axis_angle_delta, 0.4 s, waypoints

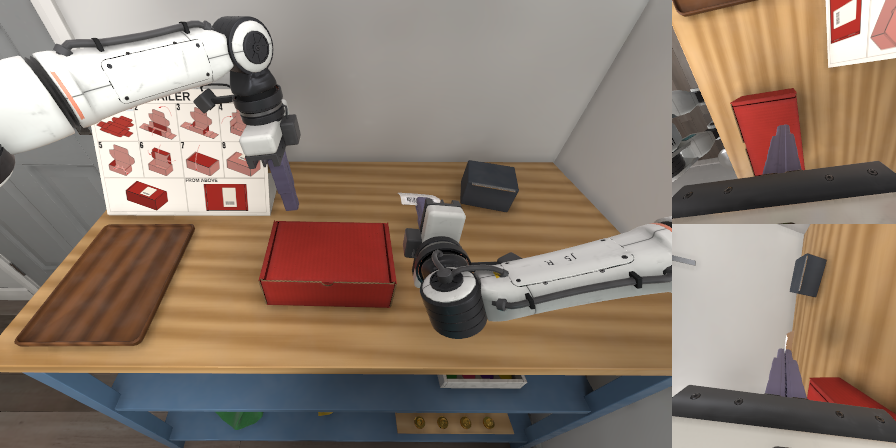R 579 -164 1009, 96 -13 -26, -26 3 -97, 0. L 577 84 1016, -1 -14 -99, 100 -3 0, 0. Base. Head 0 44. Camera 152 0 1371, 72 0 -69, 0 -100 0

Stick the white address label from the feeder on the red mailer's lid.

right position: -7.7 14.3 0.7; rotation: 0.03 0.43 0.90 5.9; gripper: 0.0
left position: 0.0 0.0 0.0
base: 0.0 0.0 0.0
